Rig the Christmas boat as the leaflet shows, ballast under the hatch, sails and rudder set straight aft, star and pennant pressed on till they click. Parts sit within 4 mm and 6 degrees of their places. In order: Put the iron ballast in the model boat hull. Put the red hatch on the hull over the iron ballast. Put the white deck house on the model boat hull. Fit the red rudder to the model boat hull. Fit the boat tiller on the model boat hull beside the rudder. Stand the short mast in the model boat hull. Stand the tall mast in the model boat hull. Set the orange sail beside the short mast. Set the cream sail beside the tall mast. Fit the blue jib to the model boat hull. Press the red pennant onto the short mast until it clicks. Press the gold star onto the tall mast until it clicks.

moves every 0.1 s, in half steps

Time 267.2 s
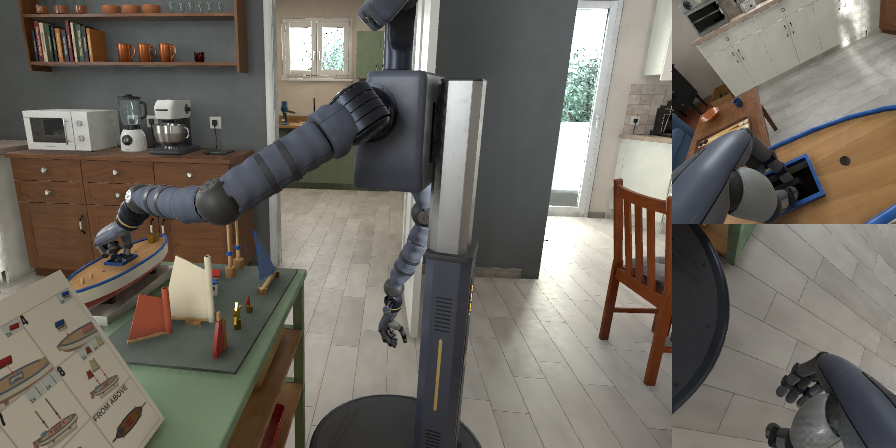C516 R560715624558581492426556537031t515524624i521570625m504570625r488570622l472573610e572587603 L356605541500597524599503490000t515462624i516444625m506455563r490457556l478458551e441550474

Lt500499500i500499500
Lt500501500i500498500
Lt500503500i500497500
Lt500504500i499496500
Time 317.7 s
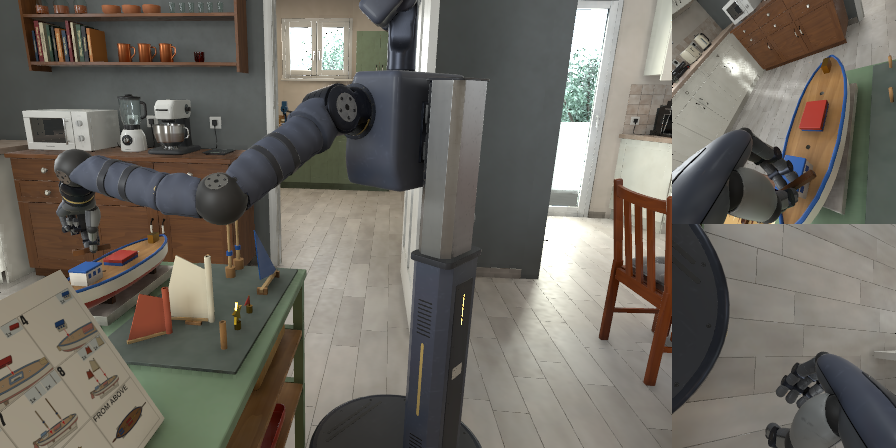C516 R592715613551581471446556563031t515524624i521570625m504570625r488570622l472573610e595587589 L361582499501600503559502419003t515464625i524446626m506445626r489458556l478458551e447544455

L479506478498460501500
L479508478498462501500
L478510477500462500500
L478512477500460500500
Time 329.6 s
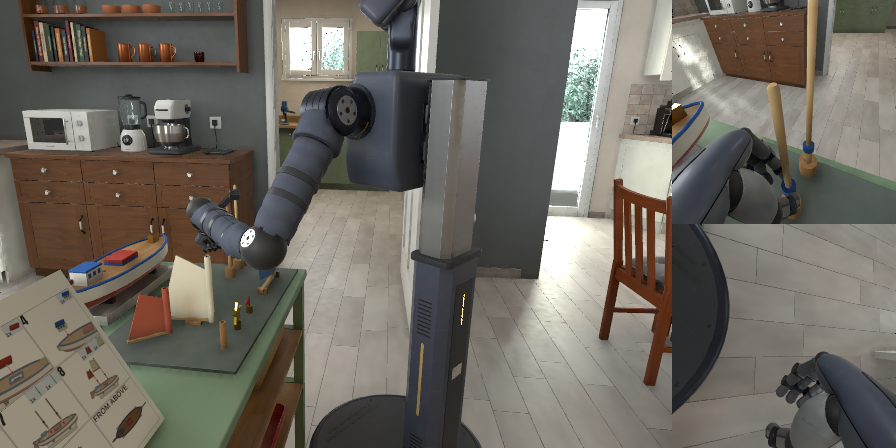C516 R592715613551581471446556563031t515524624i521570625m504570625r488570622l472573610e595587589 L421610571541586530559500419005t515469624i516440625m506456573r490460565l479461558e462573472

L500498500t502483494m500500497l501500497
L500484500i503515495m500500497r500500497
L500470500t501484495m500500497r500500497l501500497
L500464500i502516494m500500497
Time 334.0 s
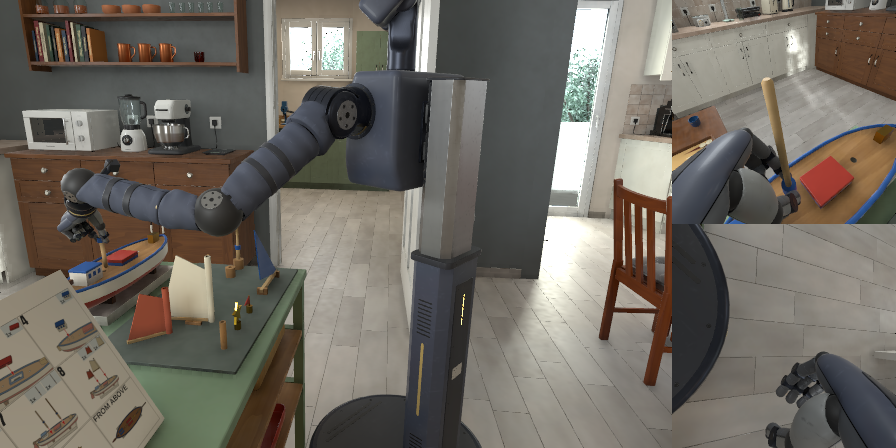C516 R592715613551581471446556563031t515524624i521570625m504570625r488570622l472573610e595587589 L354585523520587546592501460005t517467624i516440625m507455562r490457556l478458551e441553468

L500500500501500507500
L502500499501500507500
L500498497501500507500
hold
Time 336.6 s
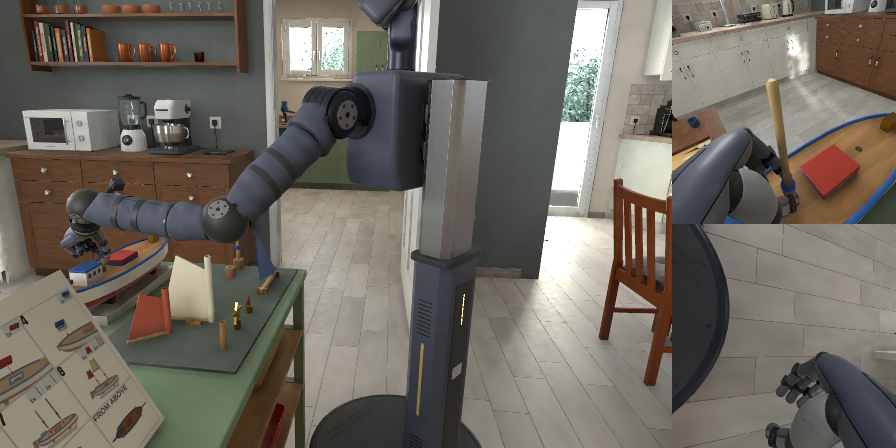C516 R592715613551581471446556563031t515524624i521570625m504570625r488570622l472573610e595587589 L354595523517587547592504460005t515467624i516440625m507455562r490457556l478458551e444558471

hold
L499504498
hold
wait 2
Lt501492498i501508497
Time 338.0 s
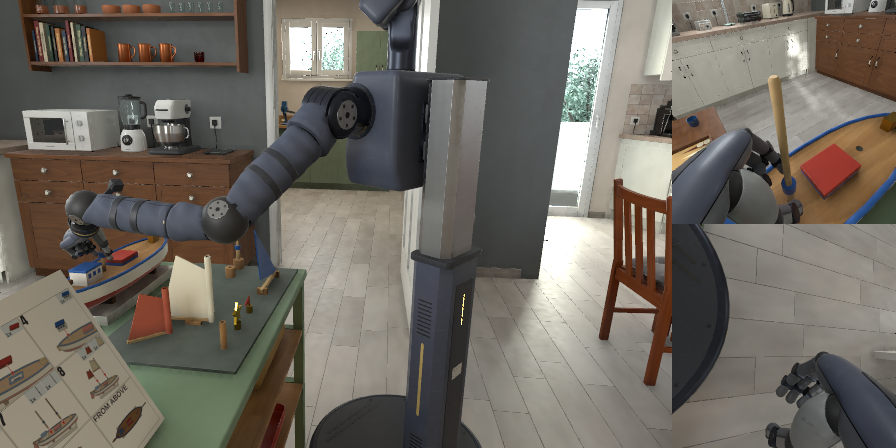C516 R592715613551581471446556563031t515524624i521570625m504570625r488570622l472573610e595587589 L353595523517586548592504460019t515477624i515429625m507456569r490459560l478459554e444558471

Lm500500505r500499505
Ll500500503
Lm500500502r500499503l500500502
Lr500500502
hold
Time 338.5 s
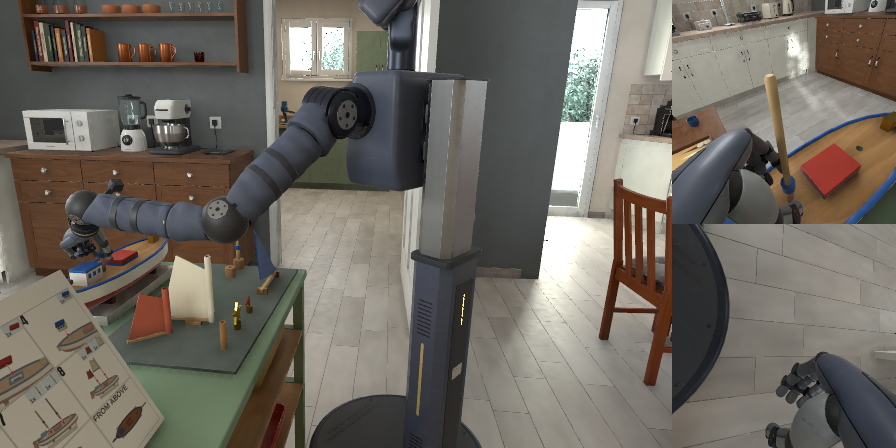C516 R592715613551581471446556563031t515524624i521570625m504570625r488570622l472573610e595587589 L353595523517586548592504460020t515478624i515429625m507457574r490459565l478461559e444558471

hold
Lr500501501
hold
L500498500
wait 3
L494486484
L488470468
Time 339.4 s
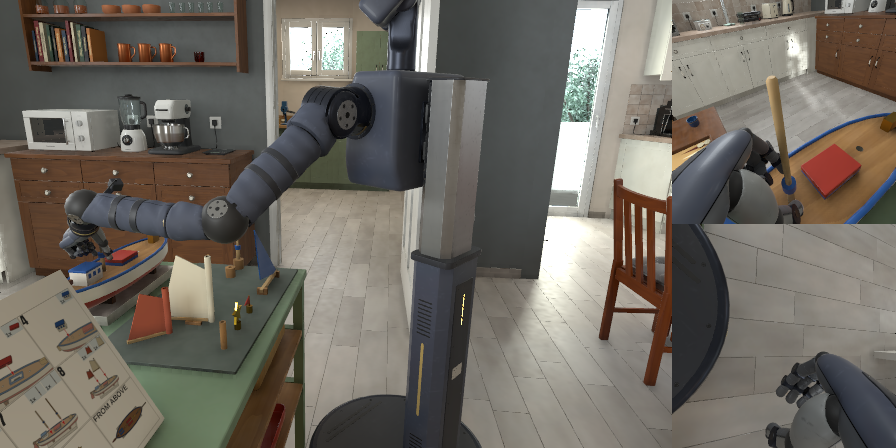C516 R592715613551581471446556563031t515524624i521570625m504570625r488570622l472573610e595587589 L353594521517586548592504460020t515478624i515429625m507457574r490460566l478461559e444557471

L483456459
L483446462
L489422475
L495402488
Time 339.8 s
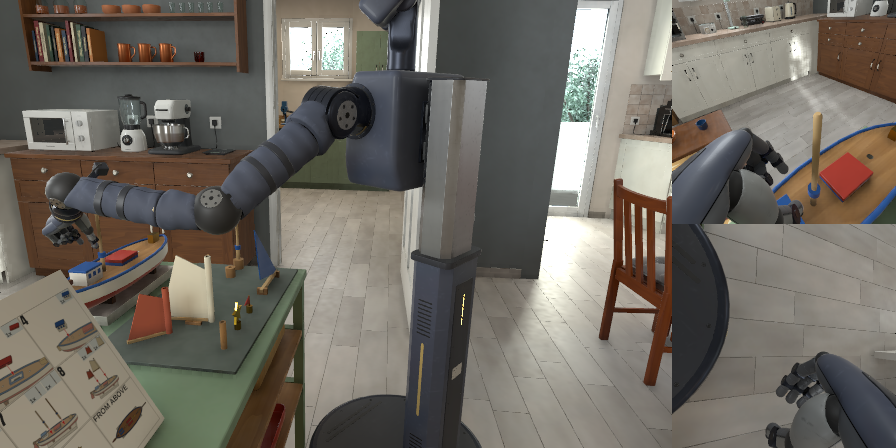C516 R592715613551581471446556563031t515524624i521570625m504570625r488570622l472573610e595587589 L350582514517586548592504460020t515478624i515429625m507457574r490460566l478461559e441551467

L500394497
L505392503
L517396517502504499500
L530406532503508497500
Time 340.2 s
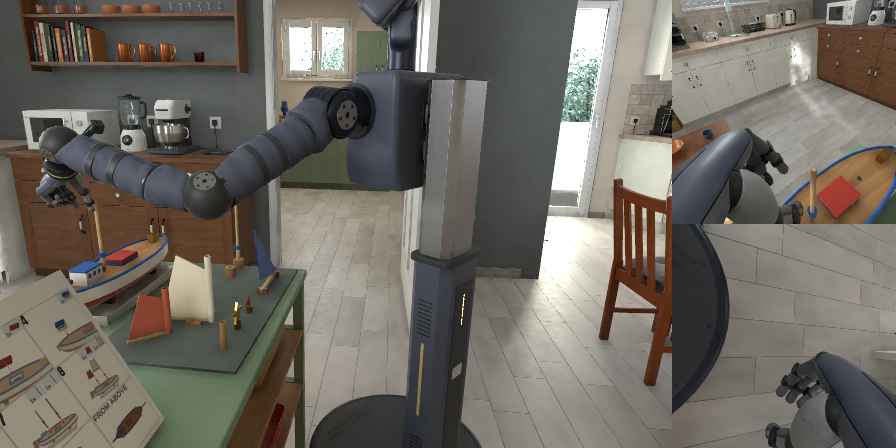C516 R592715613551581471446556563031t515524624i521570625m504570625r488570622l472573610e595587589 L351559515517586548591504459020t515478624i515429625m507457574r490460566l478461559e438543463

L548432554502512496500
L564458569502516496500
L572482578503518495500e507510499
L573494580506518495500e508514501
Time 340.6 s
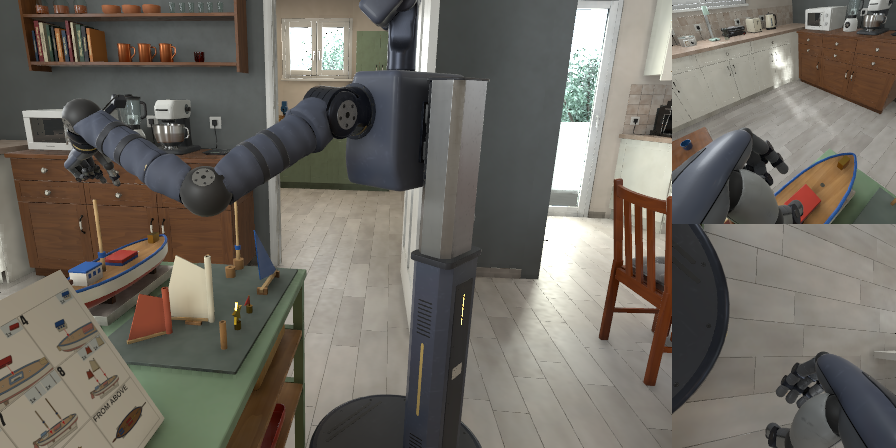C516 R592715613551581471446556563031t515524624i521570625m504570625r488570622l472573610e595587589 L364548528525585547587502450020t515478624i515429625m507457574r490460566l478461559e438542463

L574500578506518495500e507518505
L574502578503518495500
L574500578503518495500
L574500581506518495500
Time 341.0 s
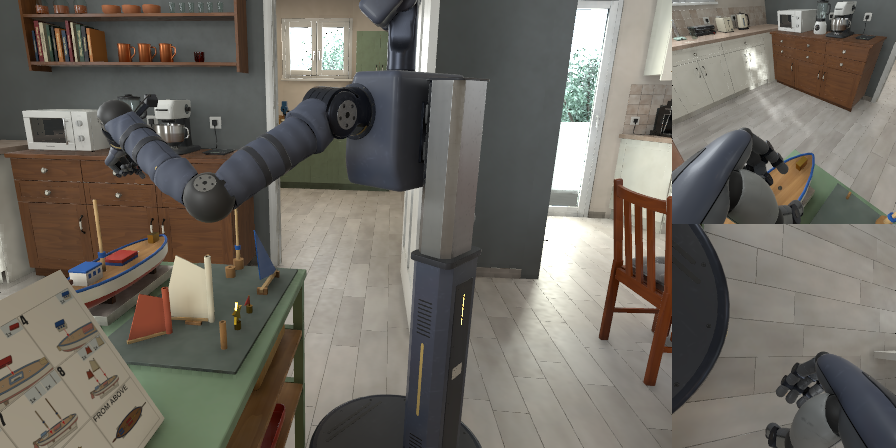C516 R592715613551581471446556563031t515524624i521570625m504570625r488570622l472573610e595587589 L380549545534583545579501439020t515478624i515429625m507457574r490460566l478461559e439545464

L573508580506516495500
L572518578503516495500
L568538574503516495500
L561556566505516496500
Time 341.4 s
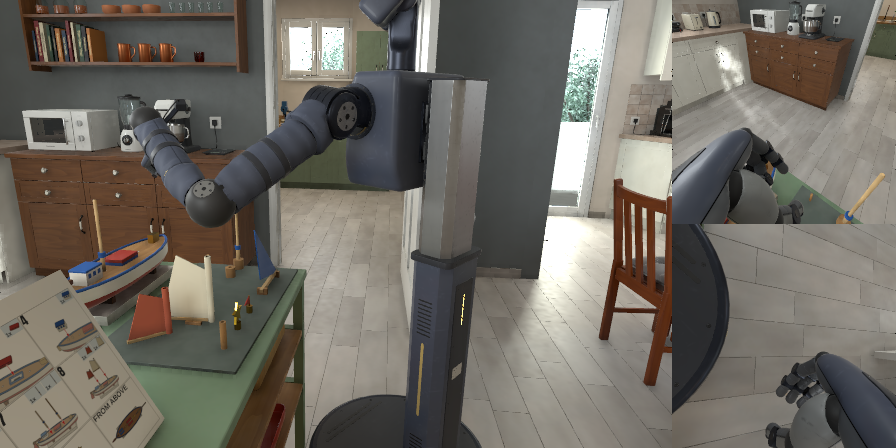C516 R592715613551581471446556563031t515524624i521570625m504570625r488570622l472573610e595587589 L396553562542580542571500430020t515478624i515429625m507457574r490460566l478461559e439550468

L552574555505512496500
L544586546503510497500
L537596537502508499500
L531598534502508499500
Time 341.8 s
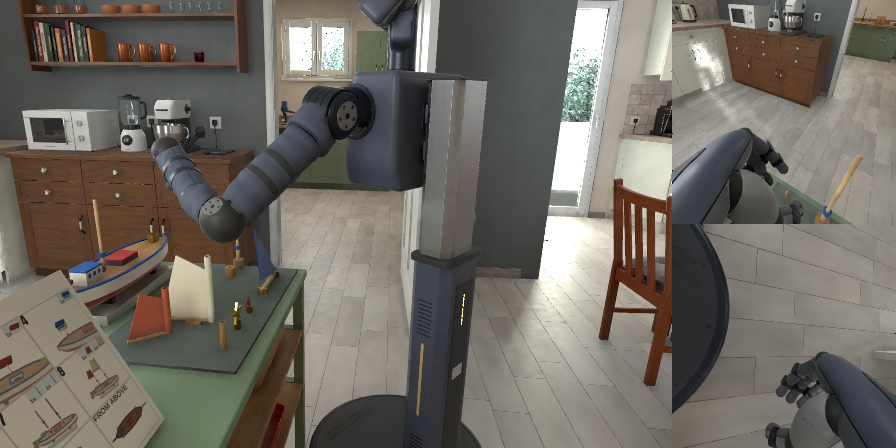C516 R592715613551581471446556563031t515524624i521570625m504570625r488570622l472573610e595587589 L406570572547578540565500424020t515478624i515429625m507457574r490460566l478461559e444559473

L530600532502506499500
L530600532502506499500
L529596531502506499500
L526588528502506499500
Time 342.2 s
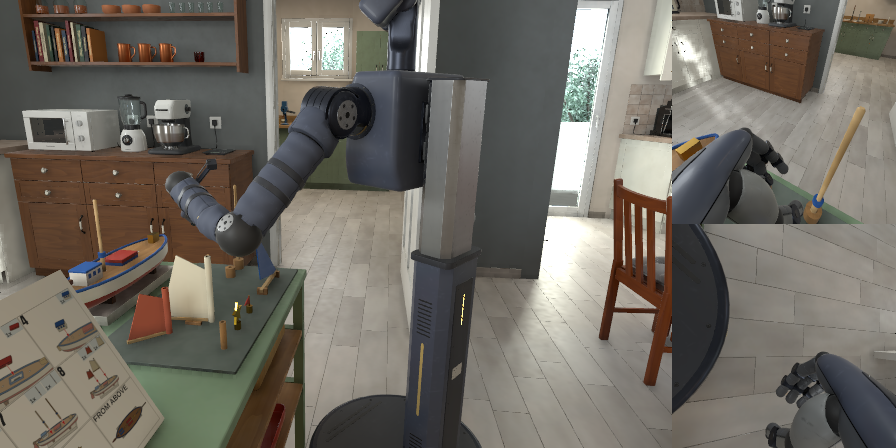C516 R592715613551581471446556563031t515524624i521570625m504570625r488570622l472573610e595587589 L413592579550577539561500421020t515478624i515429625m507457574r490460566l478461559e450568478

L521568522502504499500
L514546514
L506524508500502500500
hold
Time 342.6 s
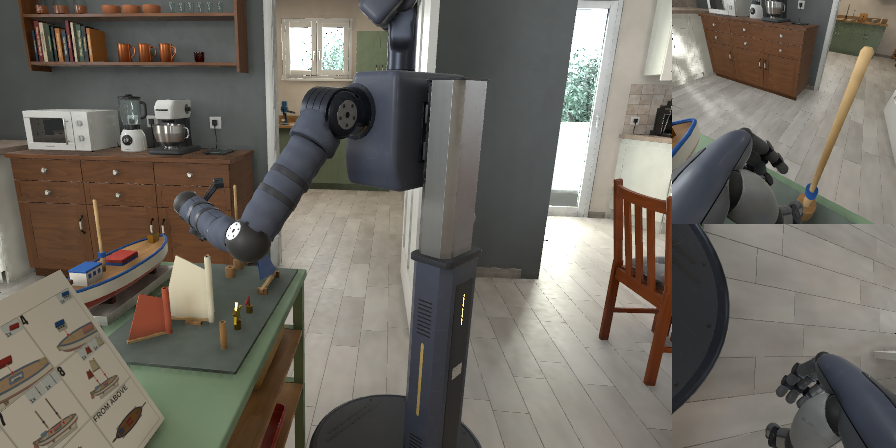C516 R592715613551581471446556563031t515524624i521570625m504570625r488570622l472573610e595587589 L416602582552577538559500419020t515478624i515429625m507457574r490460566l478461559e453572481

hold
hold
L511512507
L523524515
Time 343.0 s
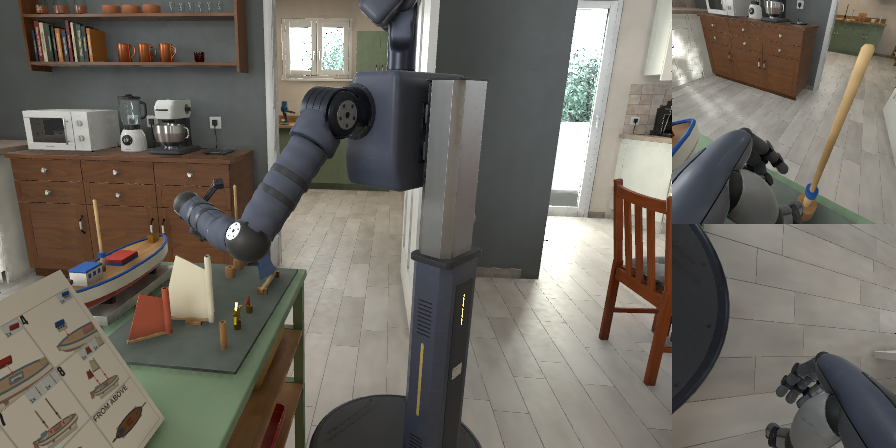C516 R592715613551581471446556563031t515524624i521570625m504570625r488570622l472573610e595587589 L417603583552577538559500419020t515478624i515429625m507457574r490460566l478461559e453572482

L528532521500498500500
L528532521
L526526518
L520518514
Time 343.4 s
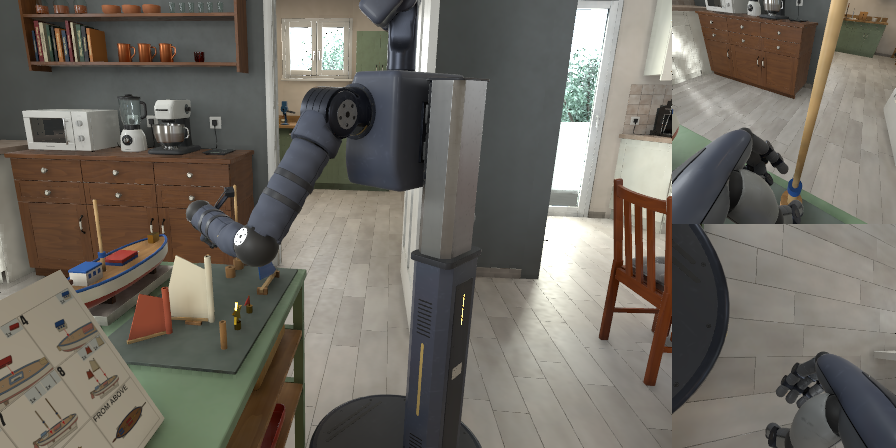C516 R592715613551581471446556563031t515524624i521570625m504570625r488570622l472573610e595587589 L423610587552577538559500420020t515478624i515429625m507457574r490460566l478461559e457575484

L511508509
hold
L500500500
Lt500497501i500504500
Lt500496501i500505500
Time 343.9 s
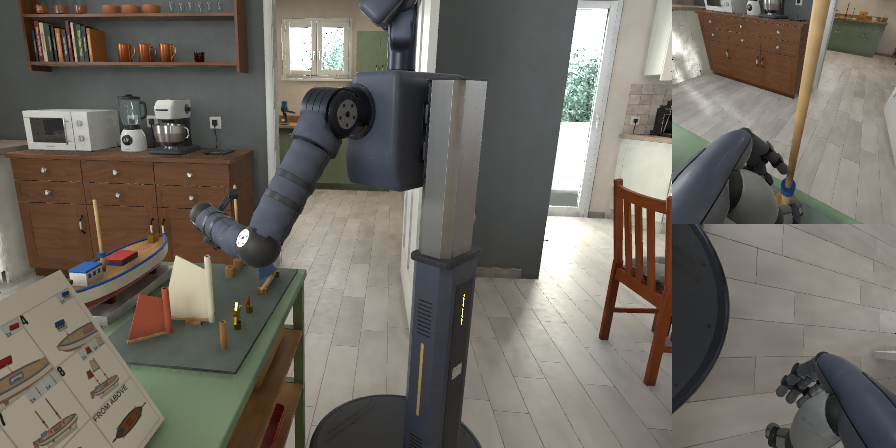C516 R592715613551581471446556563031t515524624i521570625m504570625r488570622l472573610e595587589 L424611588552577538560500420018t515477624i515430625m507457574r490460566l478461559e458576484

Li500505500
Lt500495500i500505500
Lt500494500i500505500
Lt499494500i500505500
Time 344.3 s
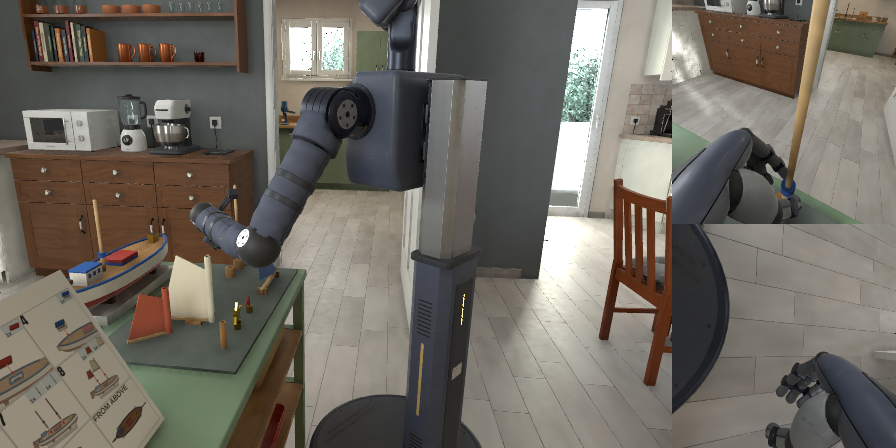C516 R592715613551581471446556563031t515524624i521570625m504570625r488570622l472573610e595587589 L424611588552577538560500420009t516470625i515436626m507457574r490460566l478461559e458576484

Lt499495500i500505500
Lt499494500i500505500
Lt500496499i500503499
Lt501491497i501508497m500500499r500500499l501500499
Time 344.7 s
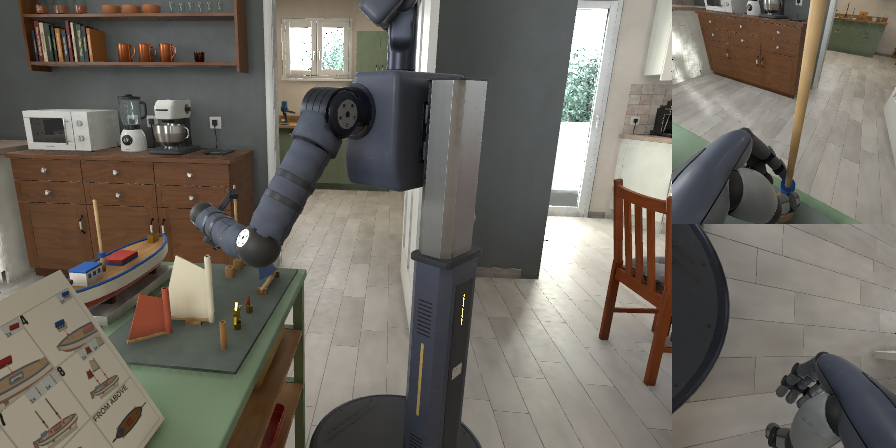C516 R592715613551581471446556563031t515524624i521570625m504570625r488570622l472573610e595587589 L424611588552577538560500420005t515468625i515439626m507457574r490460566l478461559e458576484

Lt501486495i502514495m500500497r500500497l501500497
Lt502484494i503516494
L500498500t502484494i503516494m500500497r500500497
L500484500m500500497r500500497l501500498
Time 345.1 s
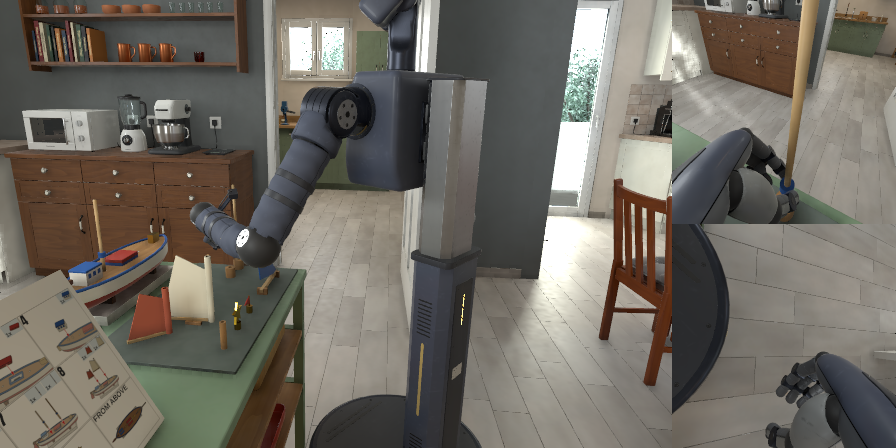C516 R592715613551581471446556563031t515524624i521570625m504570625r488570622l472573610e595587589 L424611588552577538560500420003t515466624i516440625m507456570r490460562l479461556e458576484

L500470500t502484495i503516494m500500497l501499498
L500464500i502517494m500500497r500500497l500500498
L500462500t502483495m500500497r500500497l500500498
L500464500m500500497l500500498
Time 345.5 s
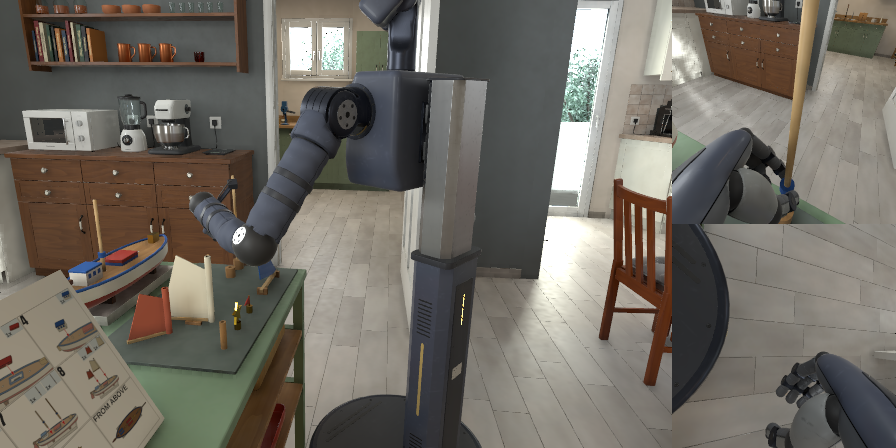C516 R592715613551581471446556563031t515524624i521570625m504570625r488570622l472573610e595587589 L424603588552577538560500420003t515466624i516440625m507456566r490460559l479460553e456574483

L500468500t502483494m500500497r500499498l500499498
L500482500
L500494500m500499498r500499499l500499499
hold
Lr499499499l500499499
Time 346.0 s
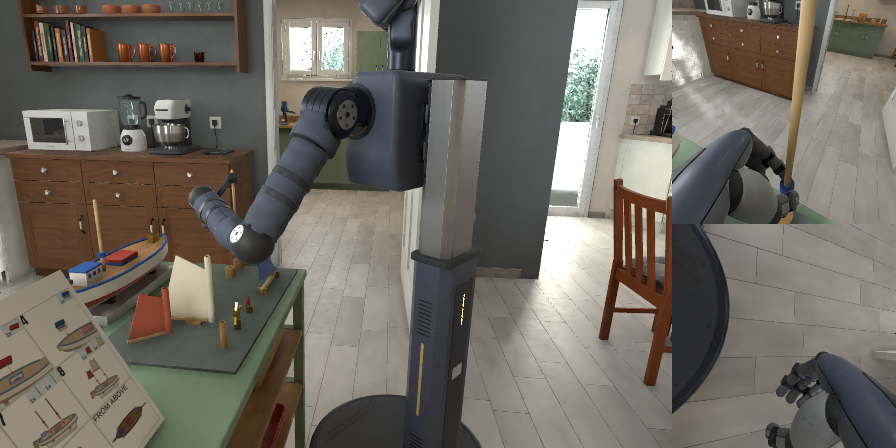C516 R592715613551581471446556563031t515524624i521570625m504570625r488570622l472573610e595587589 L424600588552577538560500420004t515466624i515440625m507455563r490459557l478459551e455573483

hold
R500494500e500494500 L500494500e504496505
R500482500e500482500 L500482500r500499499e504486505
R500468500e498468501 L501468502e501470502
R502458499e502458499 L500458500e500458500
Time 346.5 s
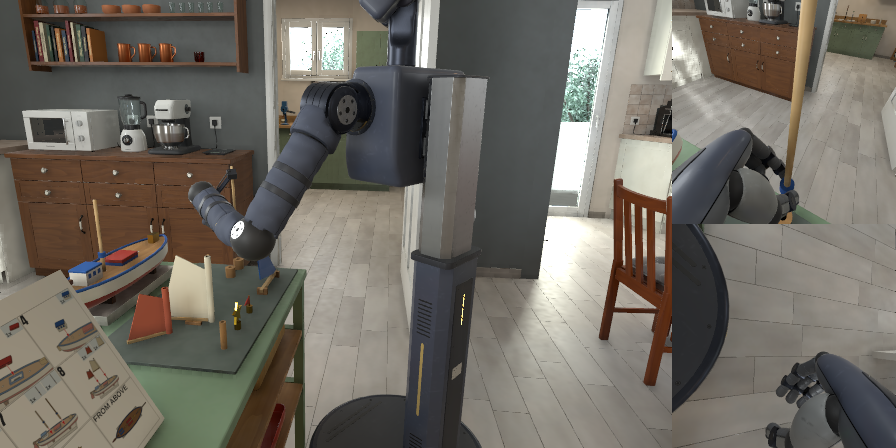C516 R592711613551581471446556563031t515524624i521570625m504570625r488570622l472573610e595584588 L424596588552577538560500420004t515466624i515440625m507455563r490458556l478458551e455570483

R502448499e511454491 L500448500e497454500
R500446500e515454490 L500446500e496454498
R498452501e507456496 L500452500e499456498
R500458500e500458500 L502460499e500458500
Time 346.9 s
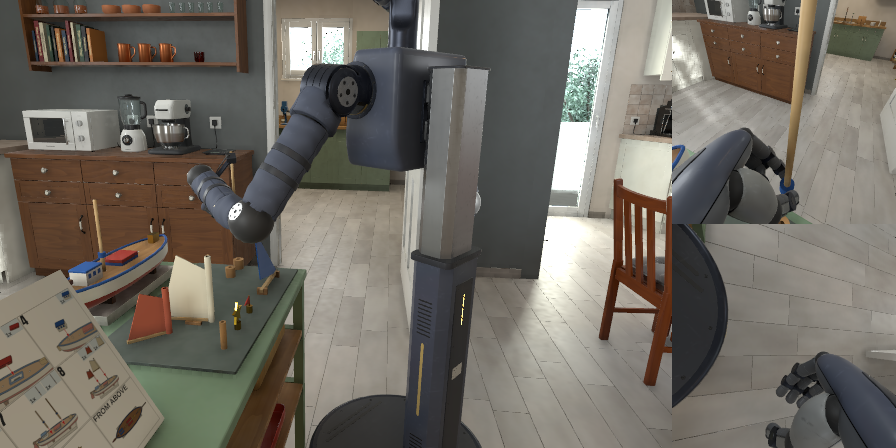C516 R592700613550581471446556563031t515524624i521570625m504570625r488570622l472573610e598574587 L424585588552577538560500420004t515466624i515440625m507455563r490458556l478458551e455561483

R501460502e498458501 L500460500e500458500
R500458500e500458500 L500458500e500458500
R500458500e500458500 L500458500e500458500
R502458499e500458500 L500458500e500460500
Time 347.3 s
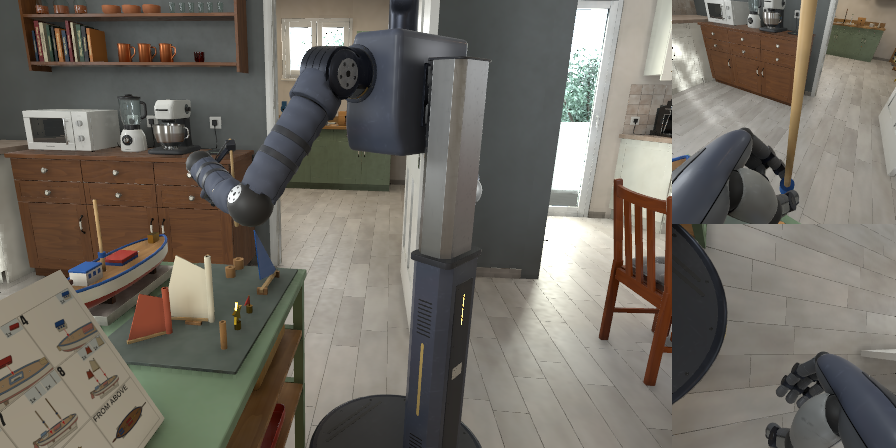C516 R592691613551581471446556563031t515524624i521570625m504570625r488570622l472573610e598565587 L424576588552577538560500420004t515466624i515440625m507455563r490458556l478458551e455552483

R500460500e498460501 L500460500e501460502
R500460500e500458500 L500460500e500460500
R500460500e500460500 L500460500e500460500
R502460499e500460500 L500460500e500460500
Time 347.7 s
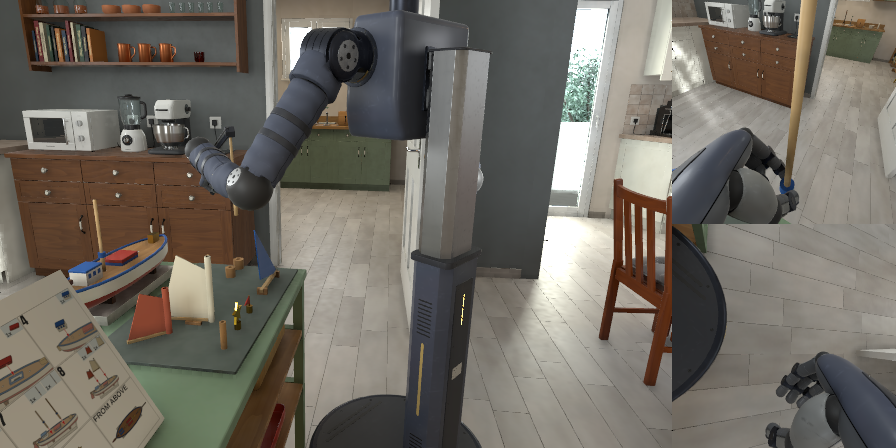C516 R592682613551581471446556563031t515524624i521570625m504570625r488570622l472573610e598556587 L424567588552577538560500420004t515466624i515440625m507455563r490458556l478458551e455543483

R500462500e497460503 L500460500e500460500
R500466500e491462508 L500466500e503460500
R500474500e480468514 L500476500e504464502
hold
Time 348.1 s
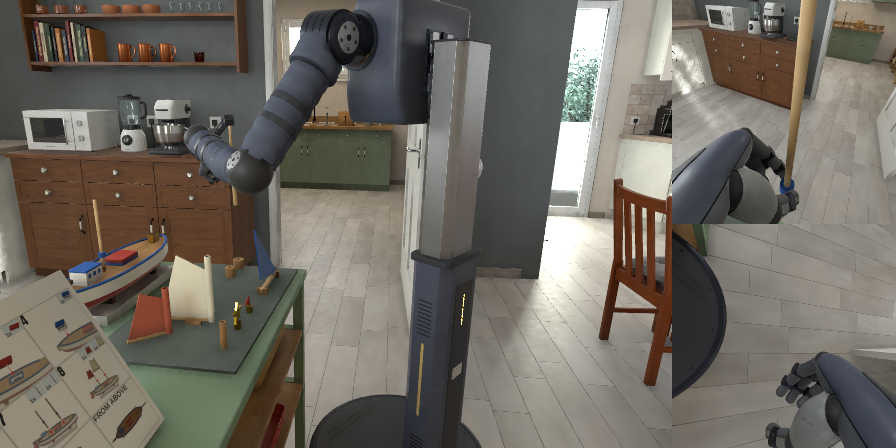C516 R592675613551581471446556563031t515524624i521570625m504570625r488570622l472573610e596548588 L424560588552577538560500420004t515466624i515440625m507455563r490458556l478458551e455535483

hold
R500500500 L500498500
R500498500
hold
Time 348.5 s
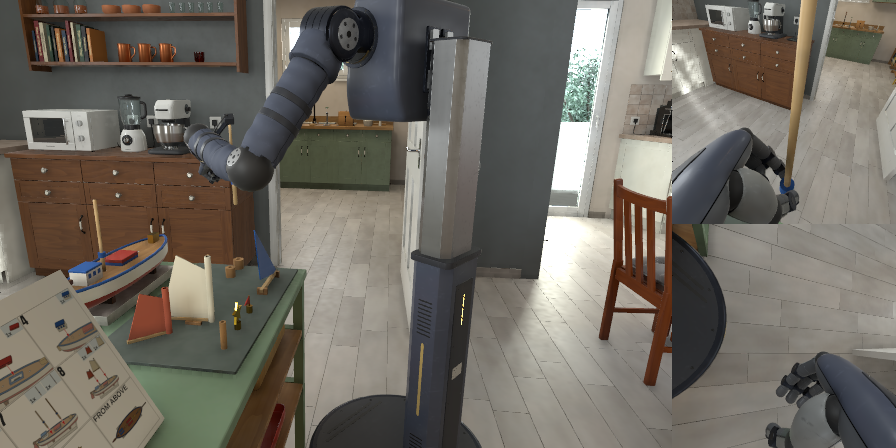C516 R592675613551581471446556563031t515524624i521570625m504570625r488570622l472573610e595547589 L424560588552577538560500420004t515466624i515440625m507455563r490458556l478458551e455534483

L500500500
L489504493500494500500
L476508487500484500500
L459514480500476500500
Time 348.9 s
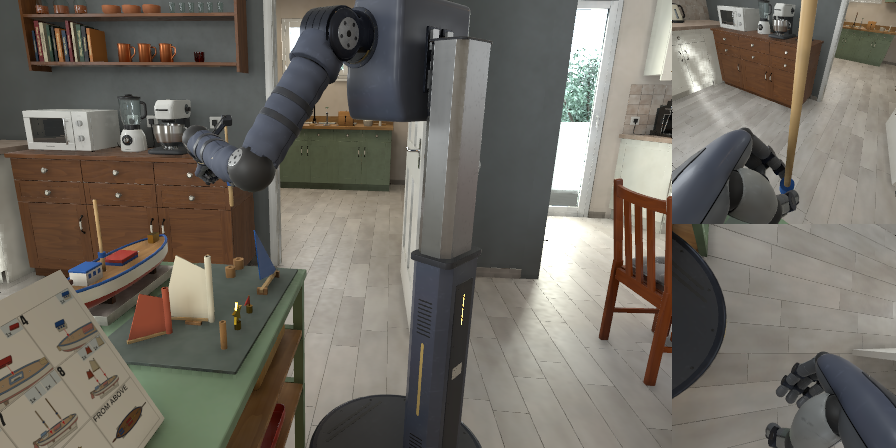C516 R592675613551581471446556563031t515524624i521570625m504570625r488570622l472573610e595547589 L420561587549577542565500424004t515466624i515440625m507455563r490458556l478458551e456534482

L448518473500468500500
L443520470500464500500
L440520470498464501500
L439520471498464501500
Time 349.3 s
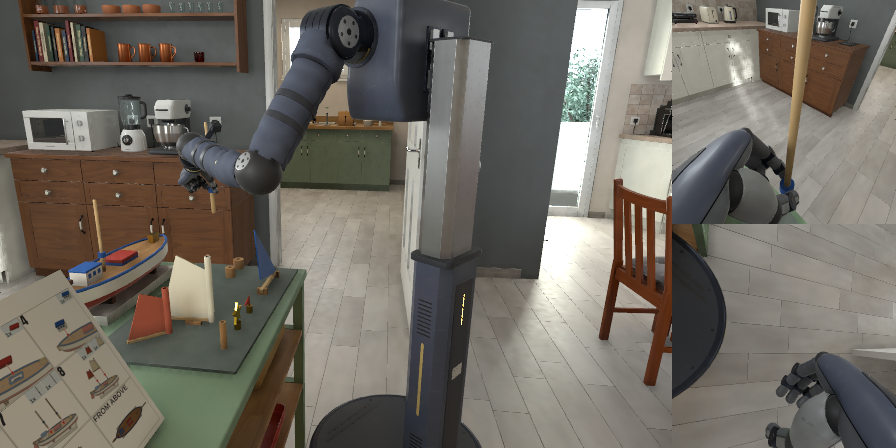C516 R592675613551581471446556563031t515524624i521570625m504570625r488570622l472573610e595547589 L407565581536577553583500444003t515466624i515440625m507455563r490458556l478458551e460535480

L440522470500462500500
L441524471500462500500
L441522471500464503500
L441520471500464503500
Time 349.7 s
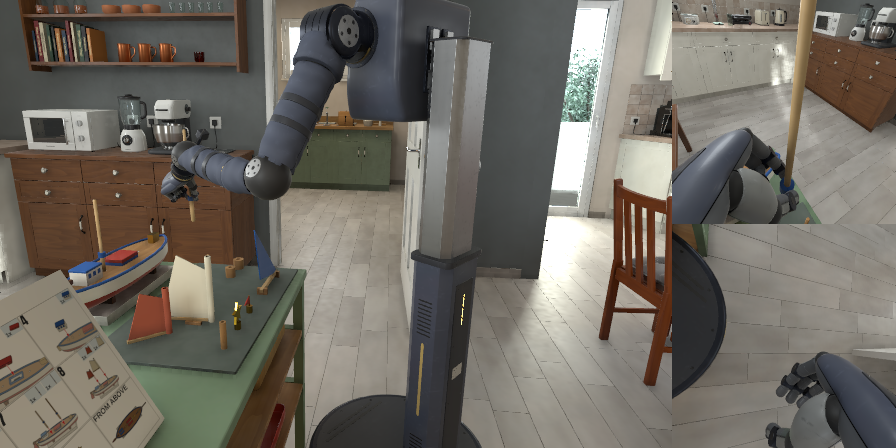C516 R592675613551581471446556563031t515524624i521570625m504570625r488570622l472573610e595547589 L394570575520577561595500468003t515466624i515440625m507455563r490458556l478458551e464538481

L441520471500462500500
L440522472500462500500
L441522474498464501500
L441520474498464501500
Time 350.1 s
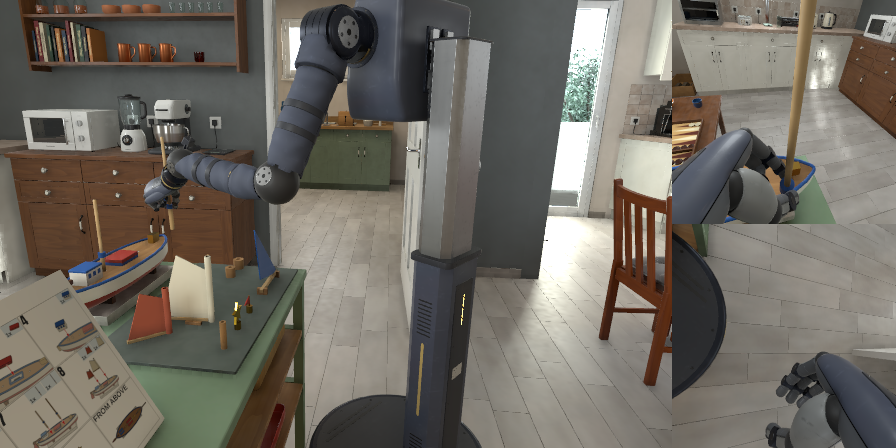C516 R592675613551581471446556563031t515524624i521570625m504570625r488570622l472573610e595547589 L380575569504577564600500494003t515466624i515440625m507455563r490458556l478458551e468542488

L441520474498462501500
L441520474498462501500
L441522474500462500500
L442522475500464500500
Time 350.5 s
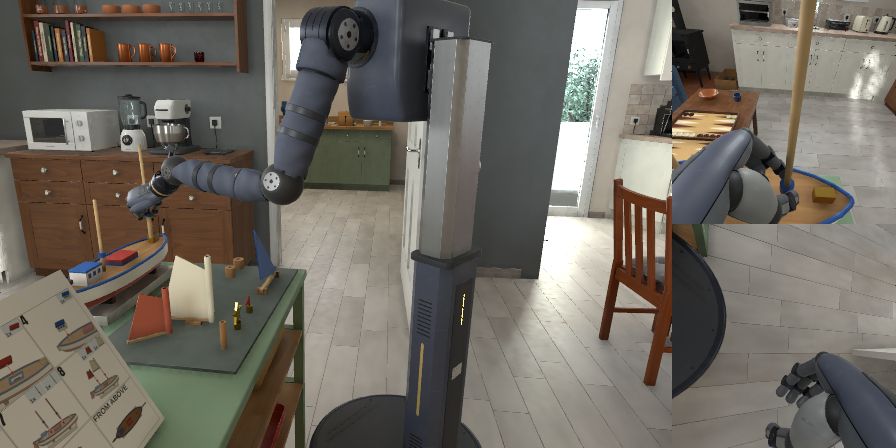C516 R592675613551581471446556563031t515524624i521570625m504570625r488570622l472573610e595547589 L367580563486577563598500522003t515466624i515440625m507455563r490458556l478458551e470545499

L447522477498466501500
L462524483498476501500
L479528491498486501500
L490520495
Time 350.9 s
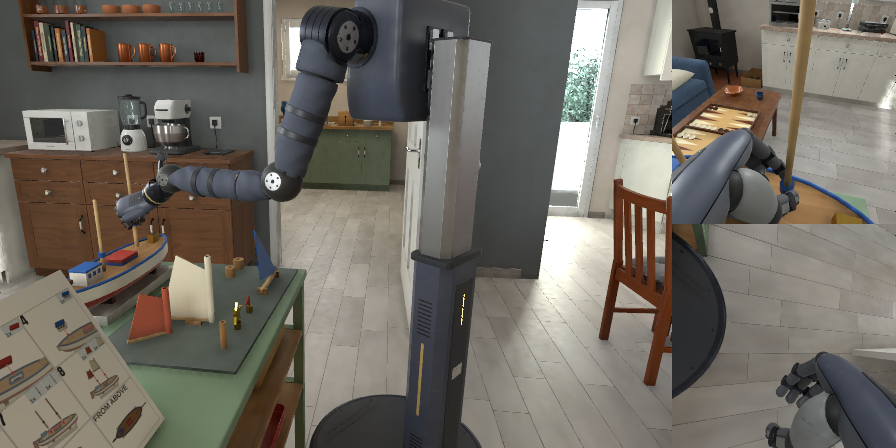C516 R592675613551581471446556563031t515524624i521570625m504570625r488570622l472573610e595547589 L360585560477577559593501536003t515466624i515440625m507455563r490458556l478458551e469545509

hold
L498500501500498500500
hold
hold
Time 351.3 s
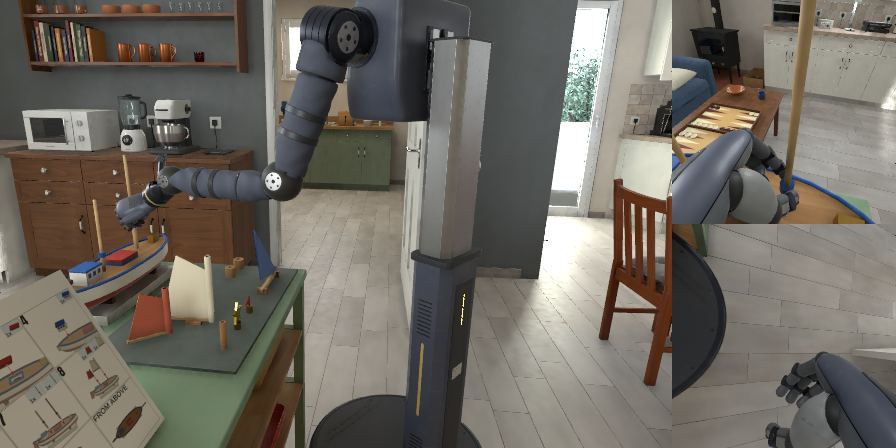C516 R592675613551581471446556563031t515524624i521570625m504570625r488570622l472573610e595547589 L359586560476577559593501537003t515466624i515440625m507455563r490458556l478458551e469545510

L500504500
L500510500
L500514500
L500512500
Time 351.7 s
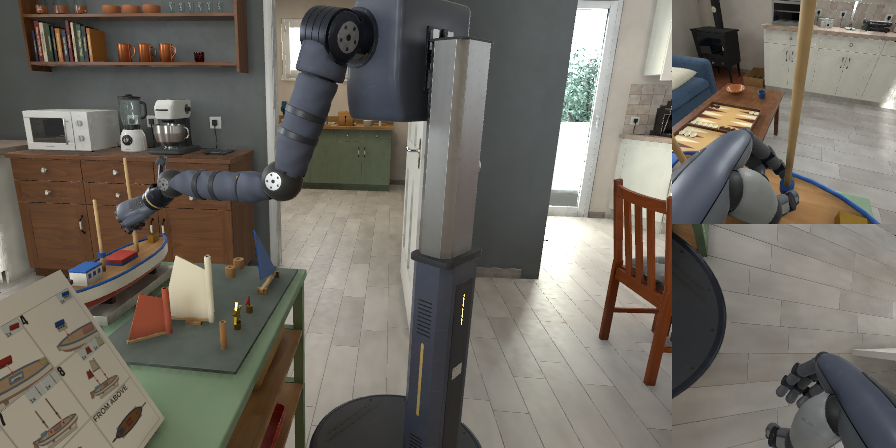C516 R592675613551581471446556563031t515524624i521570625m504570625r488570622l472573610e595547589 L359588560476577559593501537003t515466624i515440625m507455563r490458556l478458551e468545510

L500510500
L500508500
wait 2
L500500500
hold
L500502500
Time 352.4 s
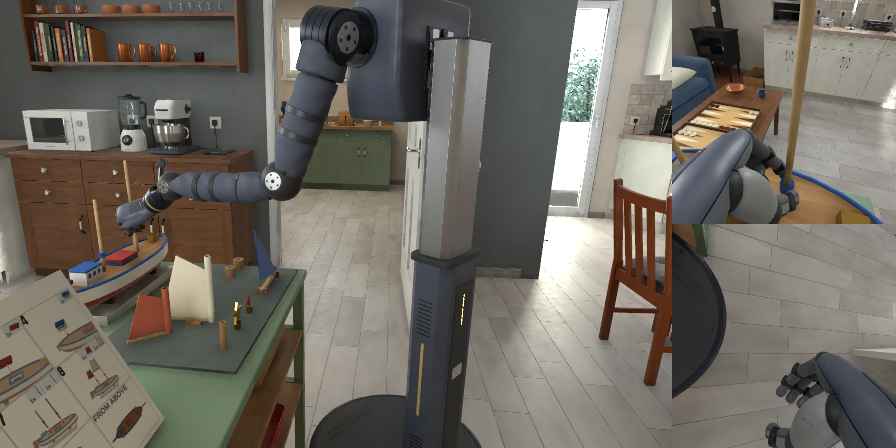C516 R592675613551581471446556563031t515524624i521570625m504570625r488570622l472573610e595547589 L359589560476577559593501537003t515466624i515440625m507455563r490458556l478458551e468545511

L500508500
L503516500
L503520500
L500522500498500501500
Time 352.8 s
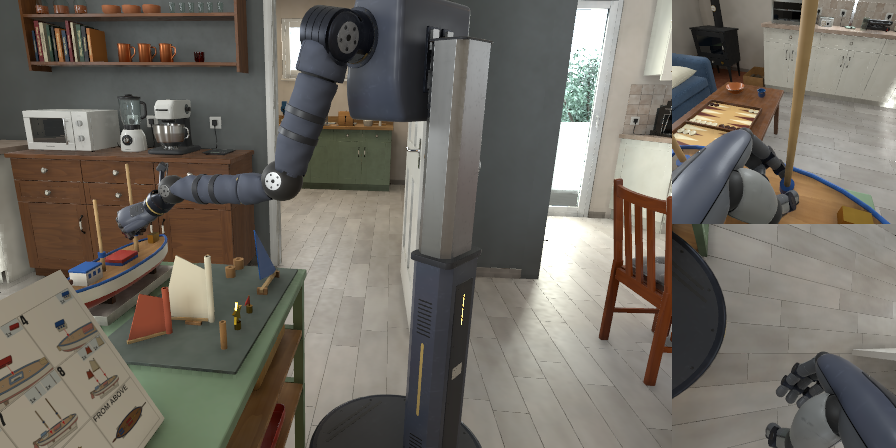C516 R592675613551581471446556563031t515524624i521570625m504570625r488570622l472573610e595547589 L359592560476577559593501537003t515466624i515440625m507455563r490458556l478458551e468545511

L500520500
L501518502
hold
L500502500
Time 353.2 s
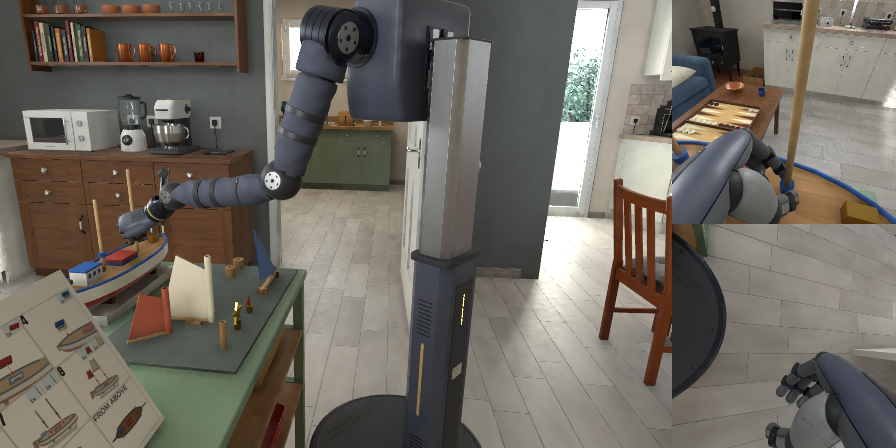C516 R592675613551581471446556563031t515524624i521570625m504570625r488570622l472573610e595547589 L359596560475577558593502537003t515466624i515440625m507455563r490458556l478458551e468545512

hold
hold
Lt501492498i501509497
Lt499500500i500501500
Lt500501500i500498500
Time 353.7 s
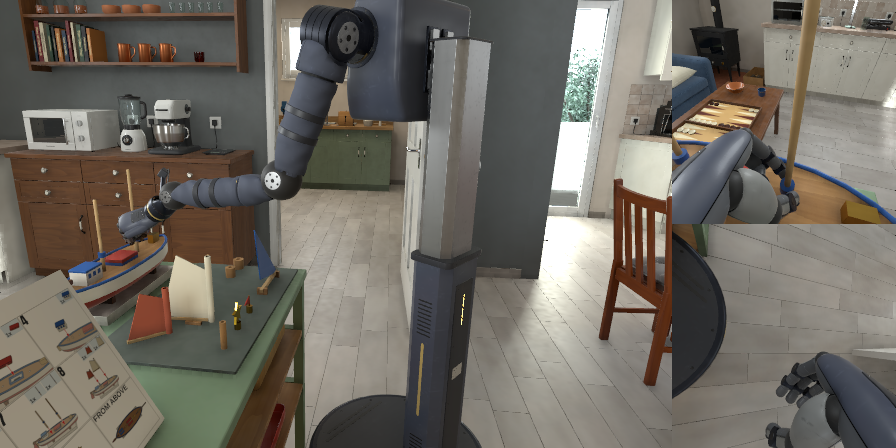C516 R592675613551581471446556563031t515524624i521570625m504570625r488570622l472573610e595547589 L359596560475577558593502537005t515468625i515439626m507455563r490458556l478458551e468545512

Lt500502500i500497500
Lt500503500i500496500
Lt500508500i499492500m500500502r500501502l500501501
Lt500509500i499492500m500501505r500503503l501503503
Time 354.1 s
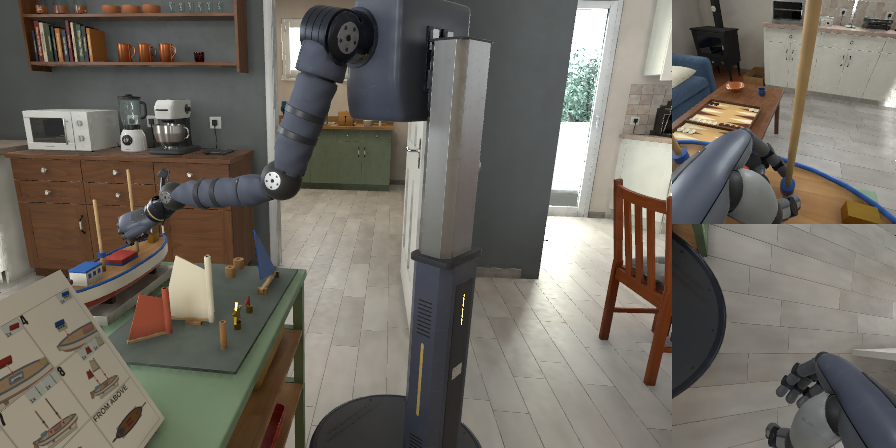C516 R592675613551581471446556563031t515524624i521570625m504570625r488570622l472573610e595547589 L359596560475577558593501537014t515473625i515432626m507455564r490458557l478459551e468545512

Lm500501504r500501506l500501504
Li500498500m499501507r500501504l500501503
Lm499500506r500500503l500499504
Lm500500505r500500502l501501504
